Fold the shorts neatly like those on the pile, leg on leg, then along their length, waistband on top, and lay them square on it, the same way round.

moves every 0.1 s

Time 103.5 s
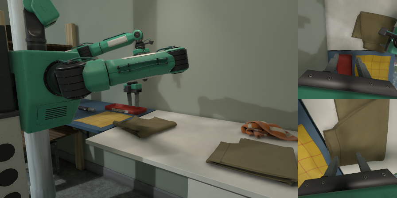C511 R477565531503600497571496430051e525500455 L493514584522597493431510428050e390488585

R530502476511501511500e519516435
R530503476511501512505e514519435
R529504476512500512500
R529505476512500512504
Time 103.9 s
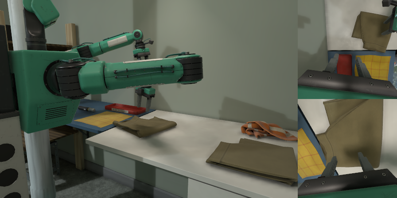C511 R491567521485598515569521431061e532508426 L493514584522597493431510428050e390488585

R527507477511500512500
R526509478511500511504
R524513480511500510500
R522515482510500510504
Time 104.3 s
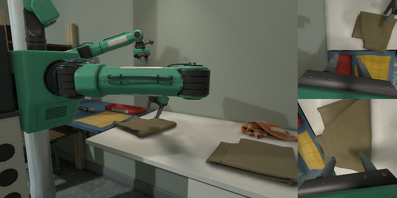C511 R503571511469590532563544436069e530516401 L493514583521597493431510428050e390488585

R519517483509500510500
R517517485509500509500
R514515487508500507500
R511513489506500506500
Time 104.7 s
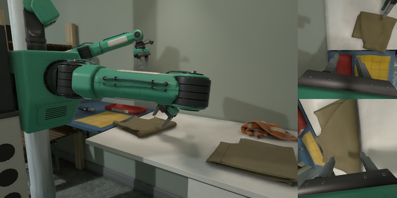C511 R511578505457579543556561444073e526521389 L493514583521597493431510428050e390488585

R507508494
R501501499501500501503
R499499500
hold
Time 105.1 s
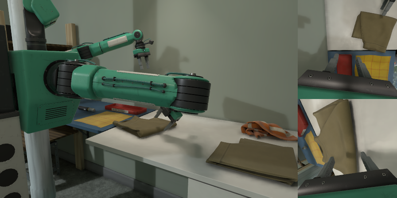C511 R513581503455577546554564446076e525522387 L493514584521597493431510428050e390488585

hold
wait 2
R498498500
R496498501
R496498502
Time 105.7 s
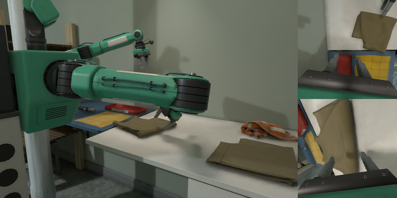C511 R513581503455577545554564446076e525522387 L493514583521597493431510428050e390488585

hold
hold
hold
R498503500500500500497
R498507500501500501500
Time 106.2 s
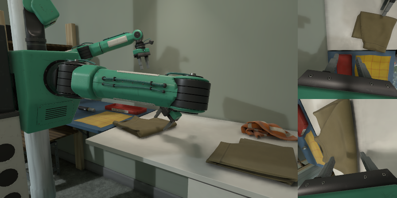C511 R513581504455577545554564446073e525522388 L493514583521597493431510428050e390488585

R497509501e501502503
R497509502501500501500e502500505
R496508503501500501500
R495506504501500501494
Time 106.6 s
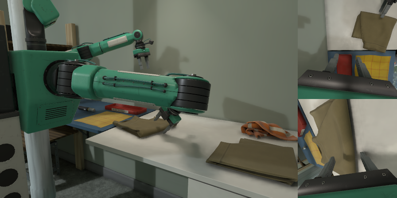C511 R512585505453575547553566447073e526523389 L493515584521597493431510428050e390488585

R494505504
R494503504501500500495
R493503505
R493502507500500500496
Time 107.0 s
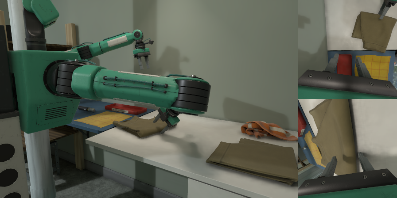C511 R510587506453575547552567447062e526524390 L493514583521597493431510428050e391488585

R490503509
R490502509501500500497
R490502508
R492501507501500501500
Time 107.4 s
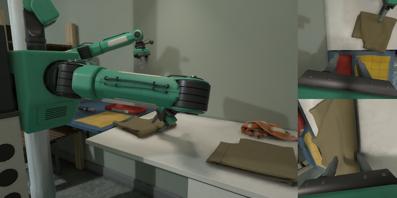C511 R507588509454575547553566446055e527524392 L493514583521597493431510428050e391488585

R494501505
hold
hold
R497502502498499498497
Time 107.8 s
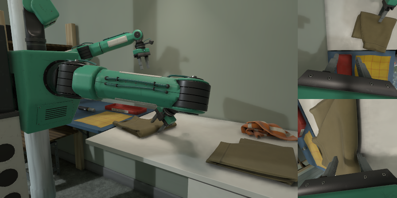C511 R507588509454575547553566446055e527524393 L493514583521597493431510428050e390488585

R497503503496499496500
R497504502495500495497
R498504501494500494495
R499503500494500493500
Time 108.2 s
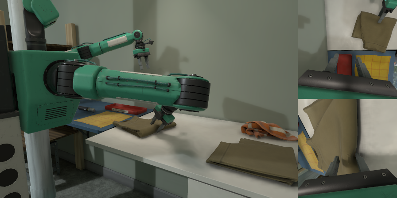C511 R506589510460582540558557441047e528523397 L493514584521597493431510428050e390488585

R500503500494500493497
R500503499494500494500
R500502499495500495497
R500502498495500495500
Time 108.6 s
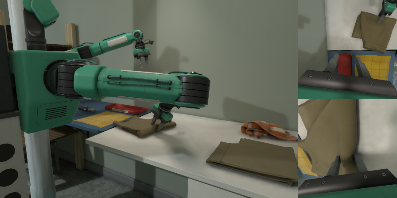C511 R506591510468589533563546437040e529522401 L493514584521597493431510428050e390488585

R500502498495500494497e503493511
R501502498494500494500
R501501499495500495495
R501501499499500499500
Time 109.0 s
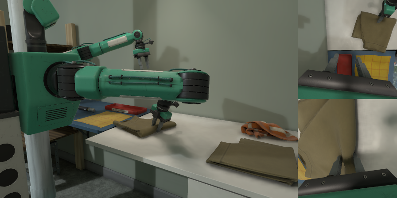C511 R507592510475593525566535434031e530519405 L493514584522597493431510428050e391489585

R501499498502500502495
R502499497504500503500
R502499497504500504493
R502499497504500505500
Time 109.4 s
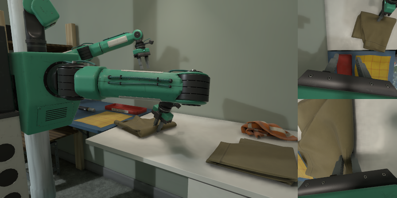C511 R508592508471591529564542436020e530521402 L493514583521597493431510428050e391489585

R501499497505500505493
R501500497505500505500
R501500497505500504492
R501499498505501504492
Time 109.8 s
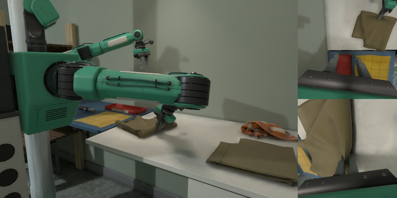C511 R509592507464586536561551439010e528522397 L493514583521597493431510428050e391489585

R500500499504501504495
R500500499503500503495
R500500499502500502495
R499500499
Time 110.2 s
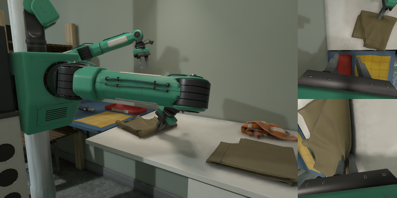C511 R509592507460582541557557442009e528524394 L493514584521597493431510428050e391489585

hold
hold
hold
R501496497500499500500
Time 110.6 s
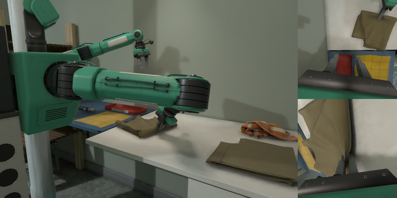C511 R509592507459582541557558442009e528524394 L493514584521597493431510428050e391489585

R502493494501499501500
R503491492502499502500
R504491491502498502500
R506490490502498502500
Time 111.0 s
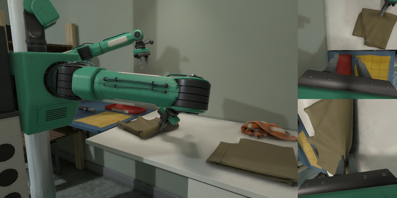C511 R512588503456579543557561445009e526523390 L493514583521597493431510428050e391489585

R507490488502499503500
R508490485502498502500
R509490483502497502500
R510490480501497502500
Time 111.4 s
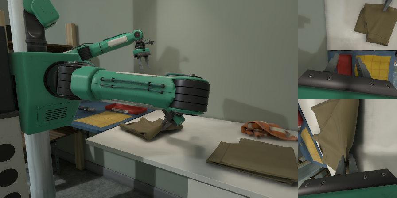C511 R516584496452576544556565449009e524523384 L493514583521597493431510428050e391489585

R512489478500496501500
R513490476500496501500
R515490474501496501500
R515491474501496501500
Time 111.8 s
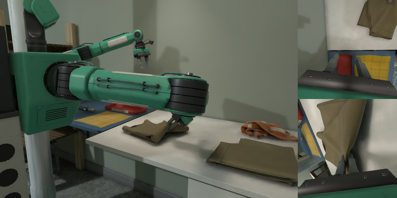C511 R523580486448575542558566453009e521521377 L493514584521597493431510428050e391489585

R516492475500496501500
R517493476500496500500
R518493477500497500500
R519494479500497500500
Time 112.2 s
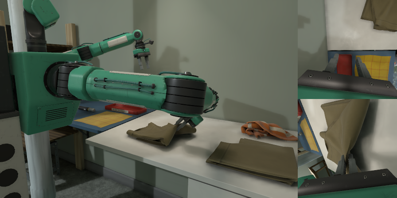C511 R531578475446574540560567456009e518521372 L493514584521597493431510428050e391489585

R519495480499497500500
R518495482499497500500
R519495483
R518495484500498500500
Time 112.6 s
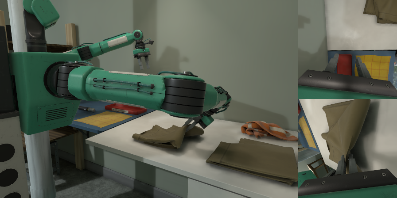C511 R540576467444574537561567458009e517520371 L493514584521597493431510428050e391489585

R517496485500498500500
R516497488500498499500
R514497490500498499500
R508498494
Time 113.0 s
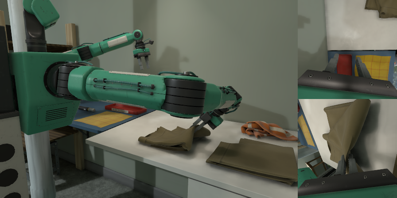C511 R546575462444574536563567460009e518520371 L493514584521597493431510428050e391489585

hold
hold
R498498500
hold
hold
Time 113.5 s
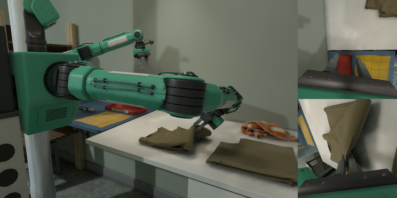C511 R547575462444574536563567460009e518520372 L493514584521597493431510428050e391489585

R502495498
R505491496
R507488494499499499500e503496503
R509488493e503495504
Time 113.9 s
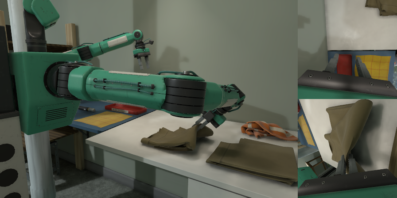C511 R549573461444575535563566460009e518520372 L493514583521597493431510428050e391489585

R511488493499499499500
R511489491499499499500
R513490490499499498500
R515492489499500498500
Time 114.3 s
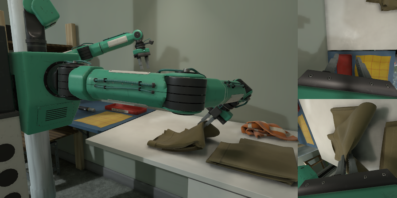C511 R555568457445576534565565460009e519519373 L493514584521597493431510428050e391489585

R517495488498500498500
R518496487498499497500
R519496487499499497500
R520496486499500497500
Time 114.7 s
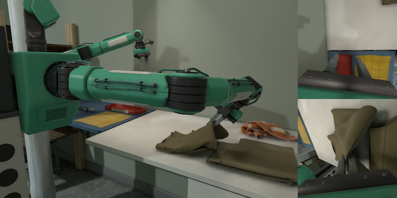C511 R563567451447579532568562460009e520519375 L493514584521597493431510428050e391489585

R521497486498500497500
R522497485498499497500
R522498485498499498500
R521498486498500498500
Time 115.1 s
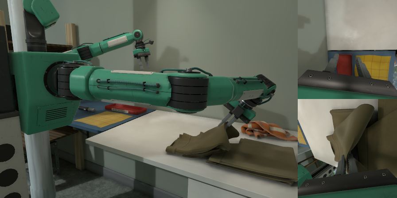C511 R573567445450581529570558459009e522519378 L493514584521597493431510428050e390489585

R519498486499500497500
R519498486499500497500
R517498488499499498500
R515498490499499498500e507497515
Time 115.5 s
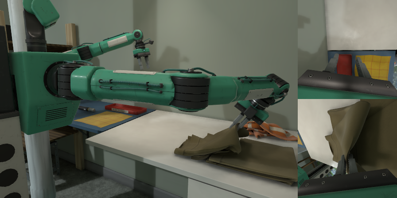C511 R582567439452583528572556458009e524519383 L493514583521597493431510428050e390488585

R508498494499500499500
hold
hold
hold
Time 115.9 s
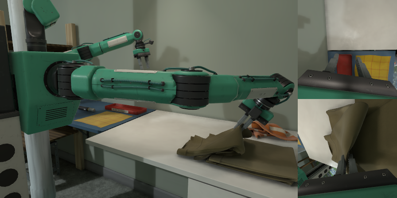C511 R584567438453584527572555458009e525518385 L493514583521597493431510428050e390488585

hold
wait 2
R503498497499500498500
R508498494498500497500
R511498493498500496500
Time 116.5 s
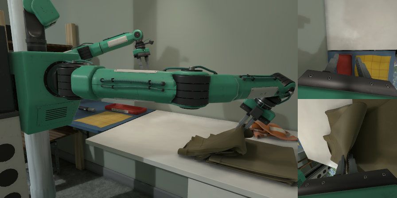C511 R586567436455585526573553457009e525518386 L493514584521597493431510428050e390488585

R511499493498500495500
R512499491497500495500
R513498490496500494500
R514498490496500494500
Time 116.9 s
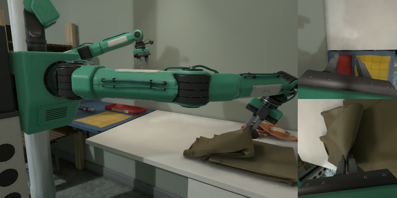C511 R592567433461589523577545455009e526517388 L493514584521597493431510428050e390488585

R515498490497500494500
R515499490497500494500
R515499490496500493500
R514500490496499493500
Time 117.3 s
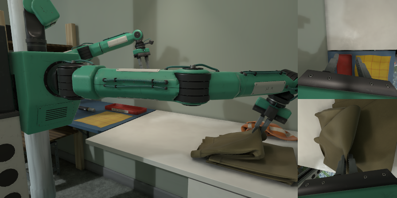C511 R600567429469593518580536453009e527517391 L493514584521597493431510428050e390488585

R513500490496499493500
R512500491496500493500
R511500492496500494500
R511501492496500494500
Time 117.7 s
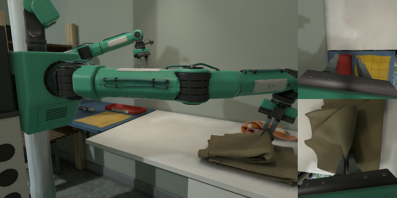C511 R606568425478597513584526452009e527516393 L493514583521597493431510428050e390488585

R510501493497500494500
R508501494498500495500
R506500494498500496500
R503499497
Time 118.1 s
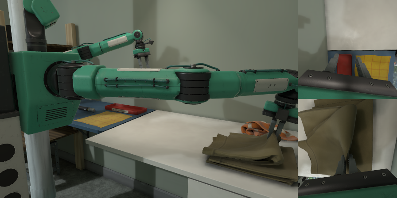C511 R610570422484598509585518451008e528516394 L493514583521597493431510428050e390488585

R500498499
hold
hold
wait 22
R501498498499500498500
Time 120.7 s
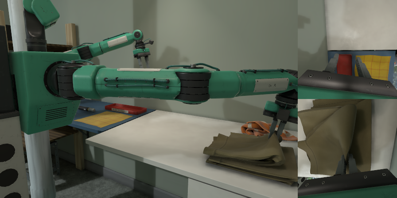C511 R610570422485598509585518451008e528516394 L493514584521597493431510428050e390488585

R504499496498501497500
R505499495498501497500
R506499495498500497500e503497510 Le504501497
R506500495498500497500
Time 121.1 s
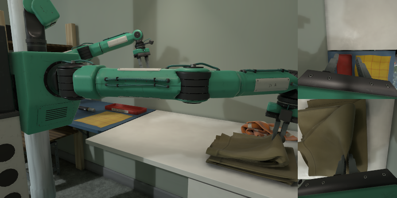C511 R613570420488599507585513449008e528516395 L493514584521597493431510428050e390488585

R506500495498501496500
R506502495498501496500
R506504494498501497500
R505508495499501497500
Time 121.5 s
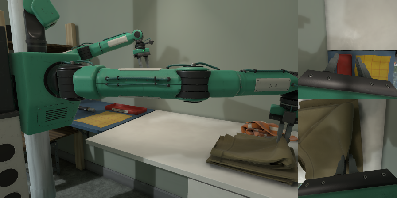C511 R617572418493600504585508448008e529516397 L493514583521597493431510428050e390488585

R504512495499500497500
R503513495499500498500
R503512496499501498500
R502511498
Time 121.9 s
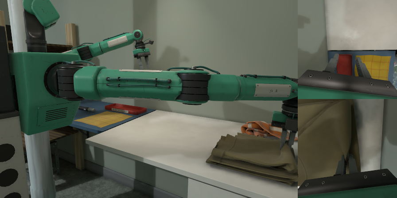C511 R619578416496600503585505447008e529518398 L493514584521597493431510428050e390488585

R501510498
R500509498499500499500
R500508498499500498500
R499504499
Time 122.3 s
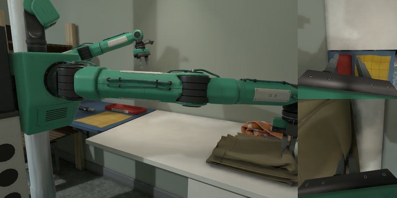C511 R620582415497600502585503447009e529520399 L493514584522597493431510428050e390488585

R498502499
hold
hold
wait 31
R498499500
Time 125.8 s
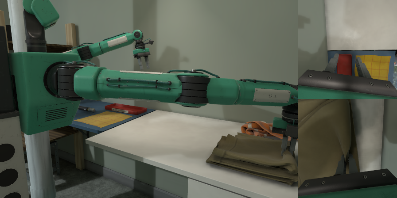C511 R620583415498600502585503447009e529520399 L493514584522597493431510428050e391488585

R498498500500500501510
R498498499
R498497500499500500505
hold
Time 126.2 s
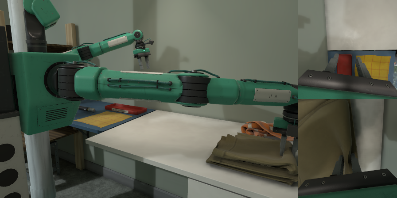C511 R621582415497600502585504447021e530520401 L493515584521597493431510428050e390488585

R497496500500500499511
R498496499
R499497499500500499511
R499497500
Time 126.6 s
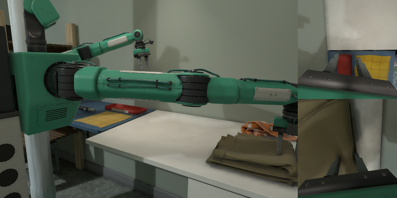C511 R621582415498600502585503447043e529520400 L493514583521597493431510428050e390488585

R499496499499500499509
R498495499
R498493500500501499503
R498489500
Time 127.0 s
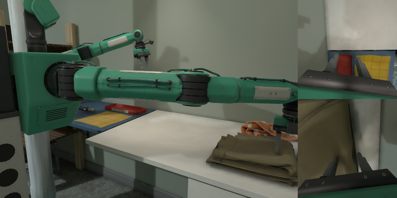C511 R621580415499600501584502446055e529519399 L493514584521597493431510428050e390488585

R497484500500500499504
R497479500
R497476501499500499504
R497475501500500498500
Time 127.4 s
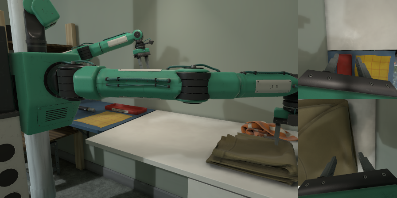C511 R621572415500600500584500446063e529516396 L493514583521597493431510428050e390488585

R496475501501500498506e498490495
R494474501502500497500e497488489
R492473503502500496505
R489472502502500496500
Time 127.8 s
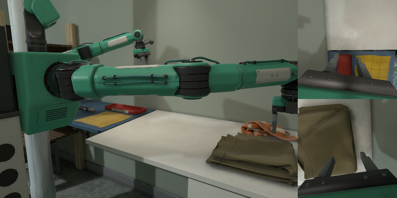C511 R619561415505600502584498446074e526512389 L493514584521597493431510428050e390488585

R487471503503500496506
R485469503503500496500
R483468503502500496505
R481466504502500496500
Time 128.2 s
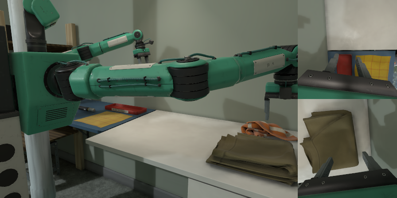C511 R613548417511599506584494446085e522511379 L493514583521597493431510428050e390488585

R480465504503500497505
R478463504503501497500
R478465504502501497500
R486478503501500498500
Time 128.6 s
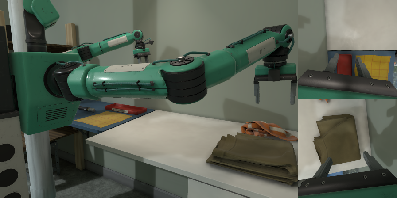C511 R604533418516598509583491445090e518511372 L493514583521597493431510428050e390488585

R495493501
R499499500
hold
R496498499500500500503
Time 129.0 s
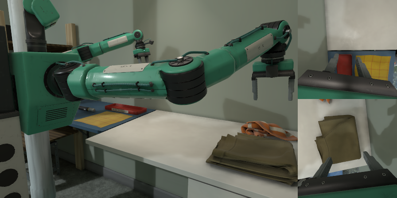C511 R603532418516598510583491445090e517511371 L493515584521597493431510428050e391488585

R488497495500501499500
R479497490500502499503
R473497485501503499500
R469497483501504498504
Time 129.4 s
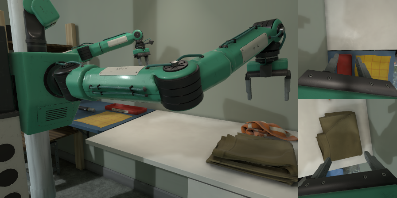C511 R596531415518598509582490443096e513514364 L493514583521597493431510428050e390488585

R465496481500504498500
R463496481500504499504
R463496481500504499500e479516479
R463497480500504499504
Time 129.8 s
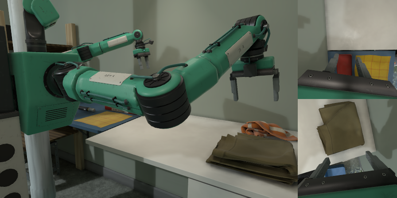C511 R581530406522597508578488438104e503520352 L493514584521597493431510428050e391489585

R465497481500504499500
R467496482500504499500
R471497485500503500500
R475498488500503500500
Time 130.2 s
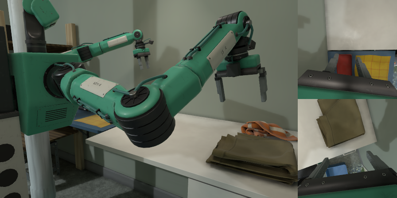C511 R567529398524597507574487434108e494526344 L493514583521597493431510428050e391489585

R485498493
hold
hold
hold
